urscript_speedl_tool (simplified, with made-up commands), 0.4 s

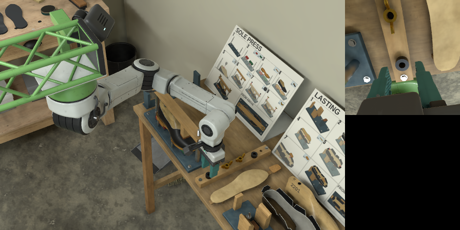R 128 1231 991, 0 100 0, 51 0 -86, 40. Base. Camera 1302, 0 70 72, 100 0 0

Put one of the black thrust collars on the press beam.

speedl(in_tool([0.000, -0.001, 0.068, -0.01, 0.01, 0.02]), a=5)
rq_move(147)
set_base([0.000, 0.000, 0.000])
